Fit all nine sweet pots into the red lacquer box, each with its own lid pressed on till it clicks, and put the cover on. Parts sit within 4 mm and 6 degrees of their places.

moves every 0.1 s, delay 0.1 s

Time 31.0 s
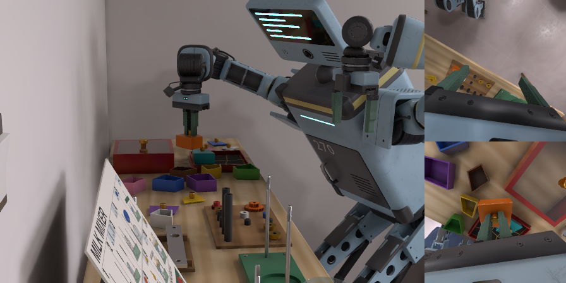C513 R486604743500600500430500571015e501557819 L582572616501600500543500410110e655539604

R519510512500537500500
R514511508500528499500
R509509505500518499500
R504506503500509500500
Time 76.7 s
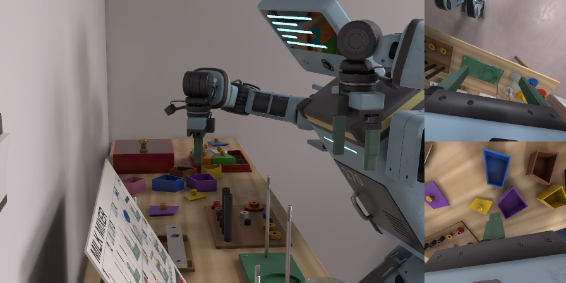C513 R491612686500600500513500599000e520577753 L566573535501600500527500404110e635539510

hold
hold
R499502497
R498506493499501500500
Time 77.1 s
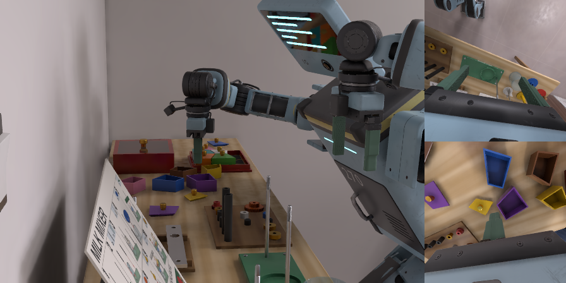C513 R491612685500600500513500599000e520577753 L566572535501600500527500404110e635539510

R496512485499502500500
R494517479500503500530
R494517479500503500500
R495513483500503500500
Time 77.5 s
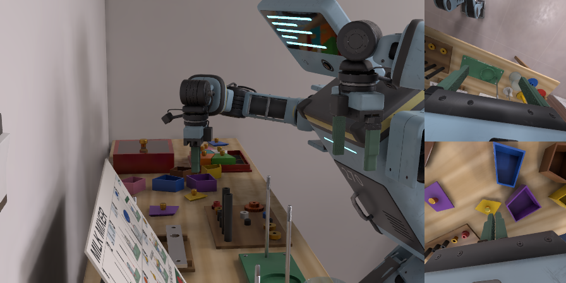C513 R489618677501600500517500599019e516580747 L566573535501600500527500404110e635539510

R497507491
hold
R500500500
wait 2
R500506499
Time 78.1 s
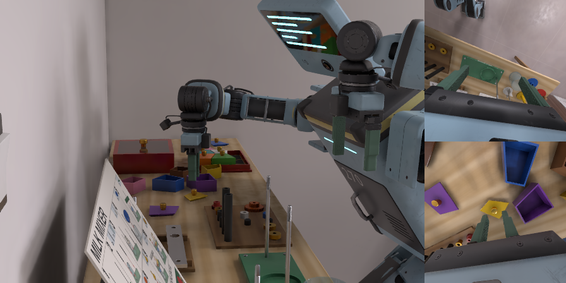C513 R488620675500600500518500598030e515581745 L566573535501600500527500404110e635539510

R500512499500500501500
R500514499
R501513499
R500514499
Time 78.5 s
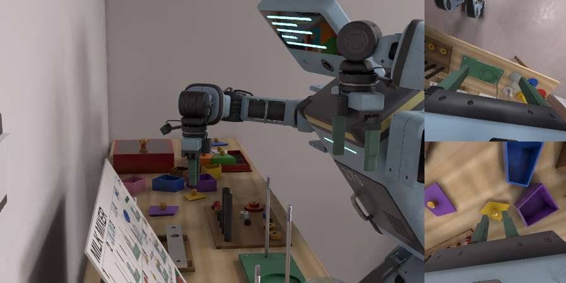C513 R488625675500600500518500598030e515583745 L566573535501600500527500404110e635539510

R500514500
R500512500
R500509500
R500507500
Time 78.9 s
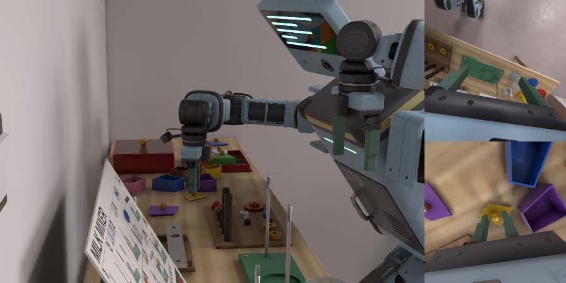C513 R488630674500600500518500598030e515585746 L566573535501600500527500404110e635539510

R500504500
R500502500
hold
R500500500500500500470
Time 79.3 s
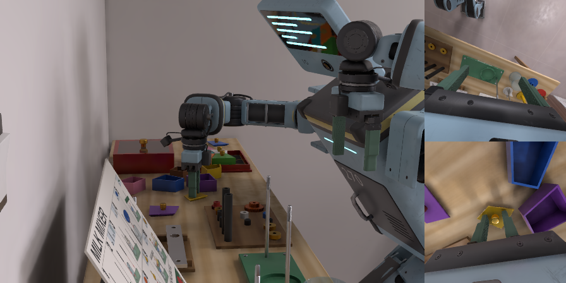C513 R488632674500600500518500598030e515586746 L566573535501600500527500404110e635539510

hold
hold
hold
hold
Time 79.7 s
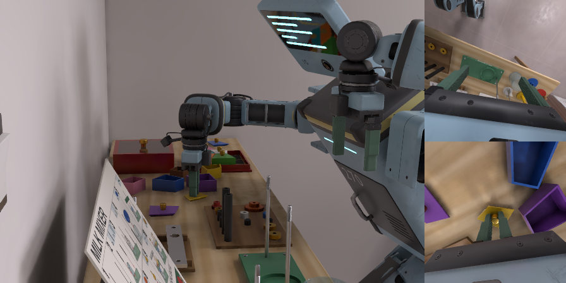C513 R488632674500600500518500598015e515586746 L566573535501600500527500404110e635539510

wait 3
R500496500
R500490500
R500478501500499500500
R501468503500497500500e500484500
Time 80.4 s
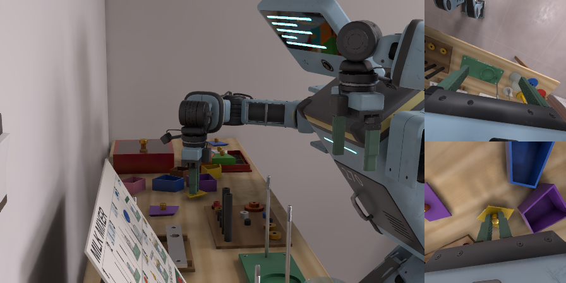C513 R488627675500600500518500598015e515584746 L566573535501600500527500404110e635539510

R501463508500489500500
R502465514500480500500
R504476522500470499500
R505488527501463500500
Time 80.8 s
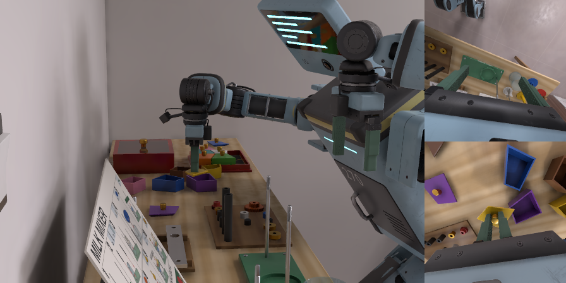C513 R489613680500600500489500599015e517578749 L566573535501600500527500404110e635539510

R505496529500459500500
R505499530500458500500
R506500530500458500500
R506500530501458500500e520499519
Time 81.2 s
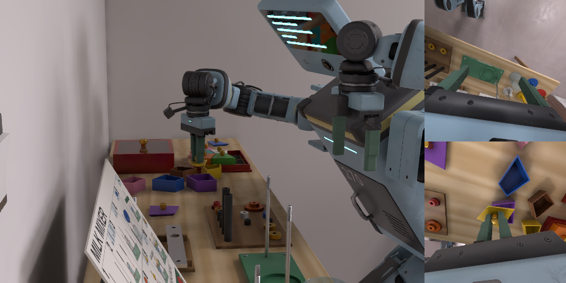C513 R491612695500600500428500570015e525580759 L566573535501600500527500404110e635539510

R506500530501457500500e521498518
R505500530500457500500
R505500530500458499500
R505501530500458499500
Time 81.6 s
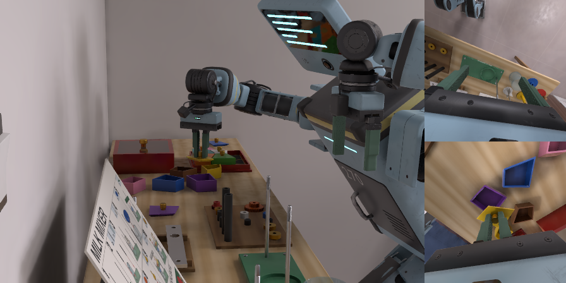C513 R493612708500600500401500514015e534580767 L566573535501600500527500404110e635539509

R505500530500457500500
R506500530500457500500
R506500530500457500500
R505500530500458500500
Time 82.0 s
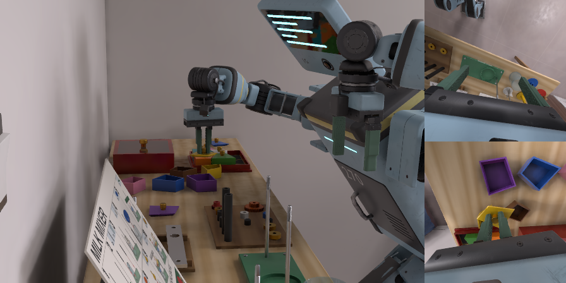C513 R495612721500600500412500452015e544580774 L566573535501600500527500404110e635539509

R505500528500460500500
R505500525500463500500
R503499519500472500500
R502500513501482500500
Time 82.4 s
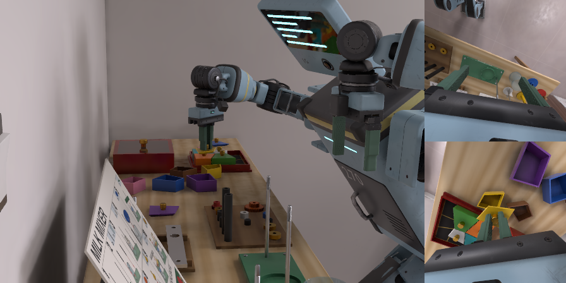C513 R496612730500600500441500419015e553579778 L566573535501600500527500404110e635539509

R501500506501491500500
hold
hold
hold
R500500500
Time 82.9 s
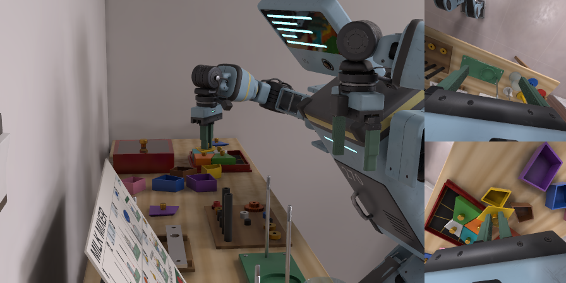C513 R497612732500600500448500415015e554579778 L566573535501600500527500404110e635539509

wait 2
R502505498
R504510495499500500500
R508515491
R510517489
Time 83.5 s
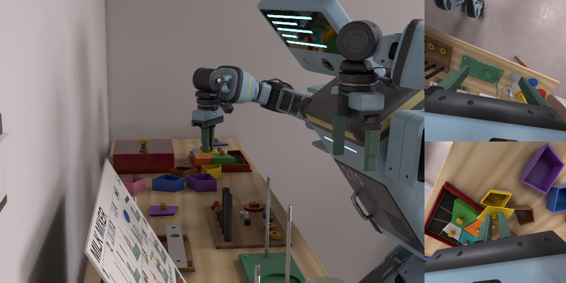C513 R499616730500600500448500415015e555580779 L566573535501600500527500404110e635539509

R508516490
R506513493
R503510497
R501508499
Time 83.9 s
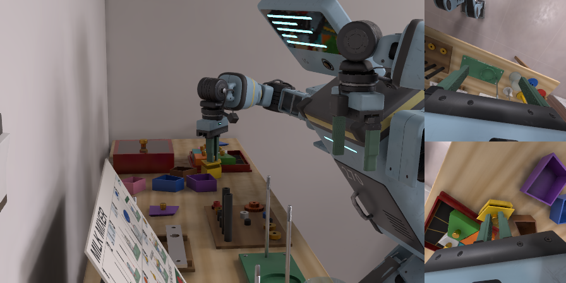C513 R501622727500600500448500415015e556580779 L566573535501600500527500404110e635539509

R500507500
R499506500
R499506500
R500508500
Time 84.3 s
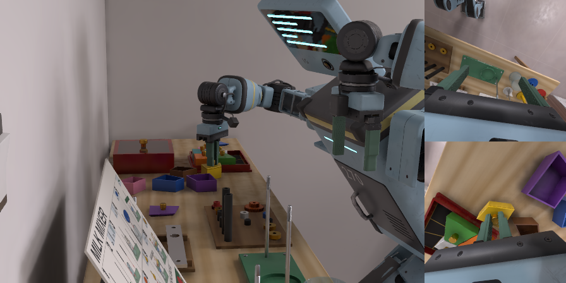C513 R501624727500600500448500415015e556580779 L566573535501600500527500404110e635539509

R500511500
R500514500
R500516500
R500518500
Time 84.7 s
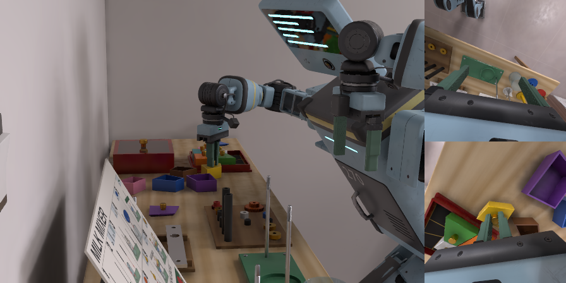C513 R501624727499600500448499415015e557580779 L566573535500600500527500404110e635539509

hold
hold
R500511500
R501504500
R501498500
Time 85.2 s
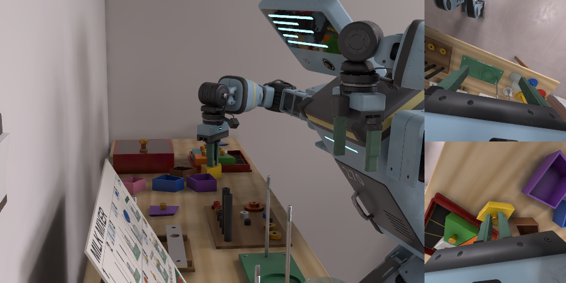C513 R501624727499600500448500415015e557580779 L566573535501600500527500404110e635539509

R501490501500501499500
R501476502500506500500
R502465505500513500500
R505461509500524500500
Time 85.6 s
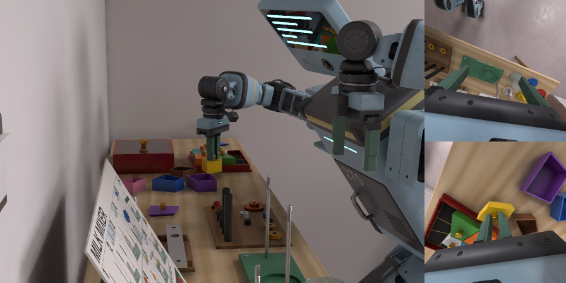C513 R502616728500600500440500420015e556579779 L566572535501600500527500404110e635539509

R507465513500533500500
R508477516500539500500
R509489517500542500500
R509496517500543499500
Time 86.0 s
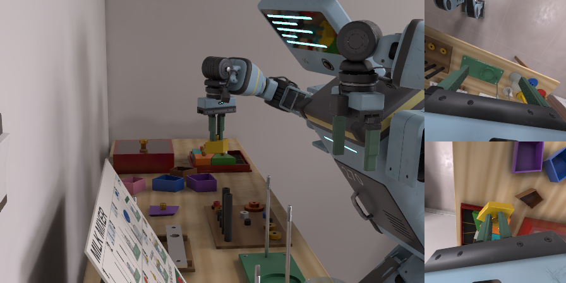C513 R505605734499600499407499464015e560578781 L566572535501600500527500404110e635539509

R509499517500543499500
R509500517501543500500
R509500517501543500500e518499504
R509500517500543500500e517501503
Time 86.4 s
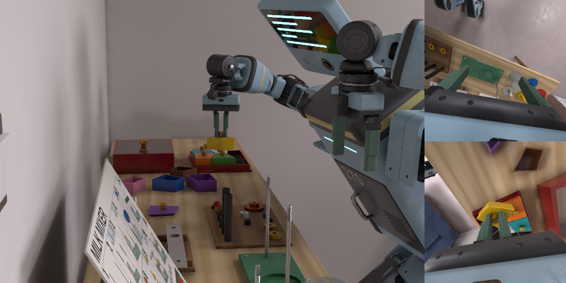C513 R509605743500600500406500535015e568576783 L566572535501600500527500404110e635539509

R509500517500543500500
R509500517500542500500
R509500516500542500500
R509500516500543500500e520488500
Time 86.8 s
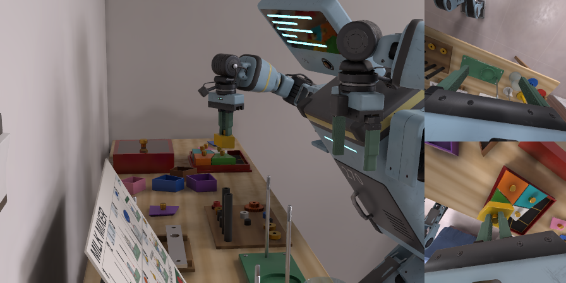C513 R512605749500600500439500579015e576576784 L566573535501600500527500404110e635539509

R509501517500543500500e523478498
R509500517500543500500e524477497
R509499517500543500500
R509500516500543500500
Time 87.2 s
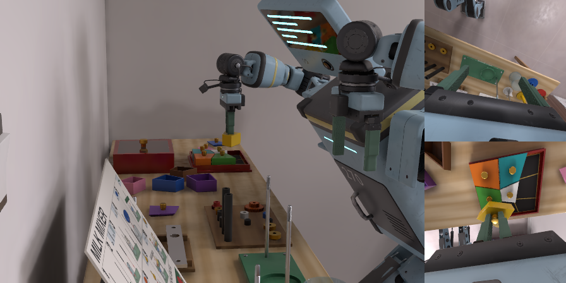C513 R516605757500600500499500600015e586567783 L566573535501600500527500404110e635539510

R509500516500543500500
R509501516500541500500e515493497
R508502515500537500500e514496498
R506503512500529499500
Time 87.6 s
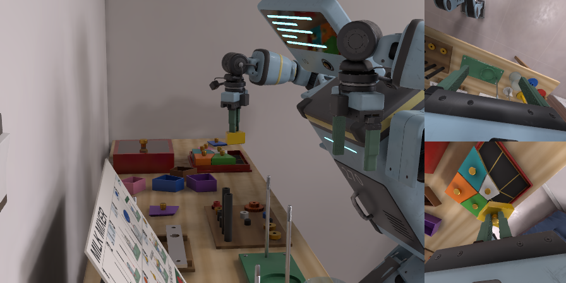C513 R520605765500600500561501580015e593564782 L566572535501600500527500404110e635539509

R504503508500519499500
R502503503501509500500
R501501501501503500500
R500500500500501500500
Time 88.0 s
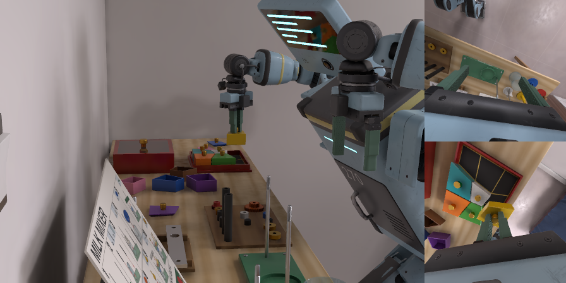C513 R521606766500600500570500571015e595563782 L566573535501600500527500404110e635539509

hold
hold
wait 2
R500505501
R500509502500499500500
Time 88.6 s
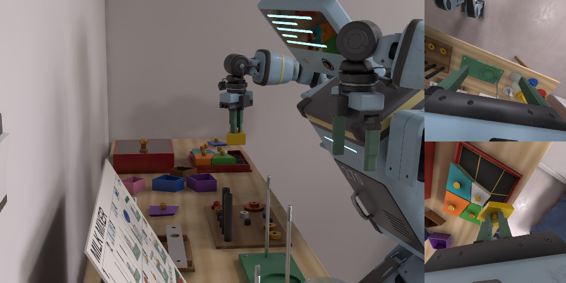C513 R521607766500600500571500571015e595563782 L566573535501600500527500404110e635539509

R500511503
R500511503
R499510502
R500509501
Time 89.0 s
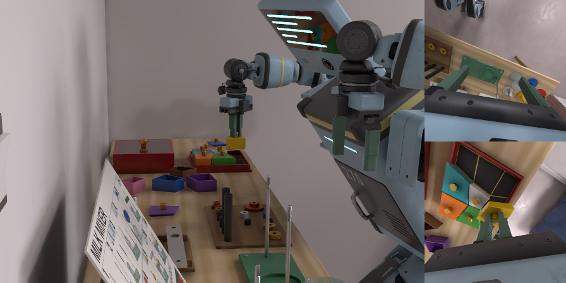C513 R520612767500600500570500571015e595563782 L566573535501600500527500404110e635539509

R500508500
R500508500
R500508500
R500509500
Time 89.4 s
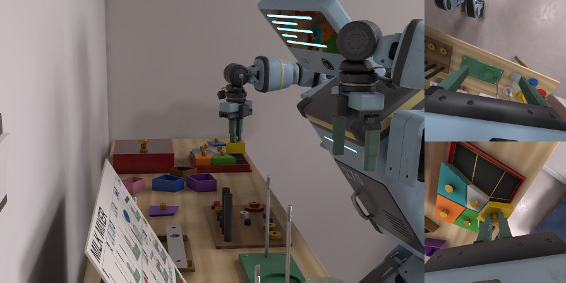C513 R520615767500600500570500571015e596563782 L566573535501600500527500404110e635539509

R500510500
R500509500e500504501
R500509500
R500509499
